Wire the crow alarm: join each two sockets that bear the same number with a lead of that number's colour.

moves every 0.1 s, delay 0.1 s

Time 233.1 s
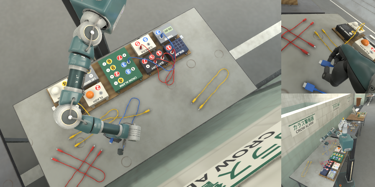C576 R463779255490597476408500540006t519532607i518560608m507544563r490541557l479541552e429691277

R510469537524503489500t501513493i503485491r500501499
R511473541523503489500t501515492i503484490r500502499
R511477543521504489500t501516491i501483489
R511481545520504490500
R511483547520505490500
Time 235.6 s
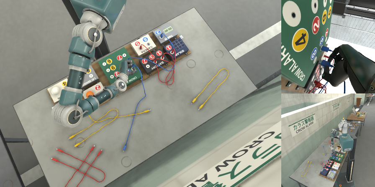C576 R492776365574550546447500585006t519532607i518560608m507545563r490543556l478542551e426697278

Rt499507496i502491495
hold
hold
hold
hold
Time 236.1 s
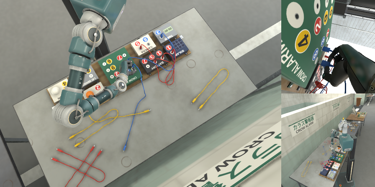C576 R492776365574550546447500585006t518532607i518560609m507545562r490543556l478542550e427698278

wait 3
R499502500499501502500t500508496i502489494m500500501l500500501
R498504500498501503500t499511494i502487492
R498503500
R499501501499500501500t500511494
hold
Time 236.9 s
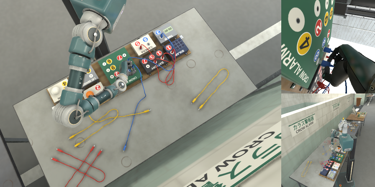C576 R492777364573553544448500585006t518532607i518560609m507545563r490543556l478542551e427698278

hold
hold
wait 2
R499500502500499500500
R499502502
R500505502501499500500
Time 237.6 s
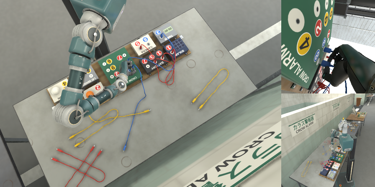C576 R492777364572553545448500585006t518532607i518560608m507545563r490543556l478542551e427698278

R500506501
R500504501
Rt501514493i503484490
Rt502516491i504482488
Rt502519489i504480486
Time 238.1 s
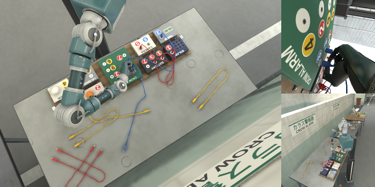C576 R492779364572552546447499585006t517532607i518560609m507545563r490543556l478542551e428699279

Rt503521488i503478484
Rt504523486i505476482
R500501501t504524485i505475481
R500501501501501500500
R500501501503501500500
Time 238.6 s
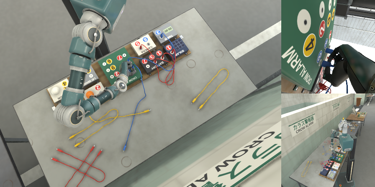C576 R492779364572553546447499585006t516532607i518560609m507545563r490543556l478542551e428700279

R500502500504501501500
R501502499504501501500
R501502500503500501500
hold
hold
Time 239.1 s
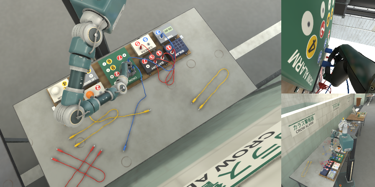C576 R492779364571551548448493585005t516532607i518561609m507545563r490543556l478542551e427701279

hold
R500504500
R500506500
R501507500
R501508500
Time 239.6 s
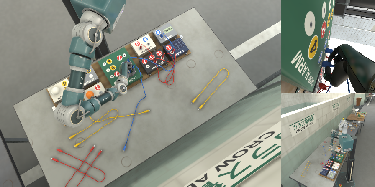C576 R492780364571550549447492585005t515532606i518561609m507545563r490543556l478542551e428701279

R501508500
R500508499t507524485
R500508499
R501510499499501500500
hold
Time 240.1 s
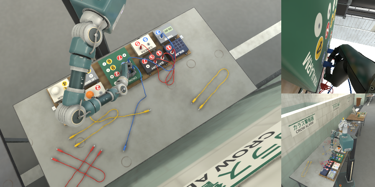C576 R492782364571550549447492585005t514533606i518561609m507545563r490543556l478542551e428702279

hold
hold
R501505500
R501503500
R501500500
R501498500t505519489i504480487
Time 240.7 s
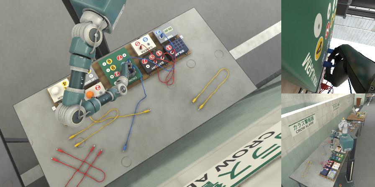C576 R492782364571550548448492585005t514533606i518561609m507545563r490543556l478542551e428702279

Rt501507497i501492497
Rt499500500i499500500
Rt499499500i500501500
Rt499497500i500502499
Rt499497500i500502500
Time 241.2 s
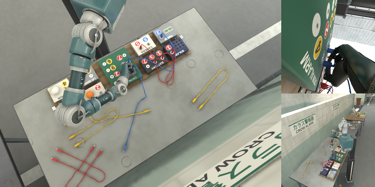C576 R492781363572551548448493585007t515532607i518562609m507545563r490543556l478542551e428702279

Rt500494500i500506499m500500502r500499501l500499501
Rt501497500i499505499m500499506r500500503l500500503
Rt502499500i499503499m500498507r500499504l501498505
Rt502501500m500499507r500497505l501499503
R498499500t502500500m500500506r500497508l501498506
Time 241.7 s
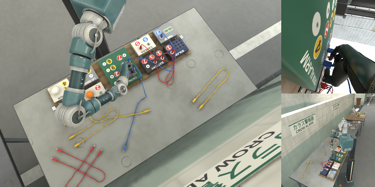C576 R492781363572550548448493585013t515527607i517568608m507543569r490543559l478540555e428702279

R490493495t502503499i501497499r500498505l501499504
R483486490500501500500t501501500i500498500r500500504
R487475489498505502500t501503499i501497499r500501500
R496466490497511505500t501506498i501494498m500500497r500501498l500501498
R502466487496518507500t500499500i500501500m500500501r500500501l500500501
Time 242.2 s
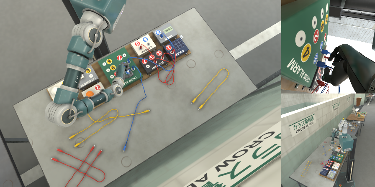C576 R487774359573553543453493588010t517529606i518565607m507544574r490540565l479539559e421694279

R504471482496523509500i500502501r500500501l500500501
R505476477497524510500i499503501
R506480474498524511500
R507484471498525511500
R508486470499525511500
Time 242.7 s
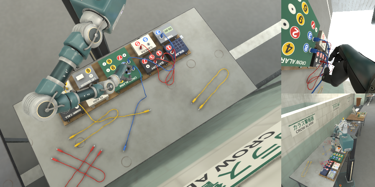C576 R490761345572568509494494600011t517528606i517565607m507543575r490540566l479539560e409674283

R508488469501525511500
R508490468502525511500
R508492467502525511500
R508494466503524510500
R508495466504524510500
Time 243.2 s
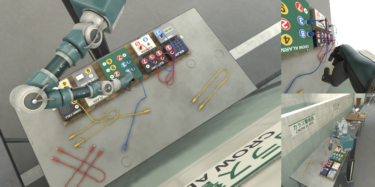C576 R493756327553583481540495591011t517528606i517565607m507543575r490540566l479539560e405662287

R508496468505523509500
R505498481503515505500
hold
hold
hold
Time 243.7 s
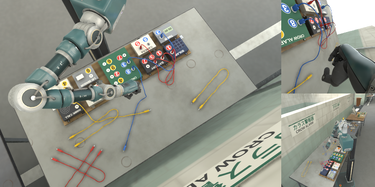C576 R495755315538589474563496577011t517528606i517565607m507543575r490540566l479539560e407656287

hold
B497507500
B493519500
R501499503 B488533499
B484544499
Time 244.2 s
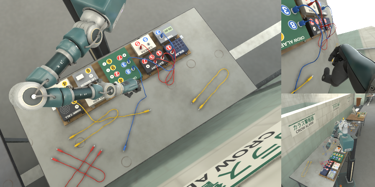C576 R495756319539589474563495577011t517528606i517565607m507543575r490540566l479539560e407656291

B481553499
B479557499
B479558499
B480555499
B482549499
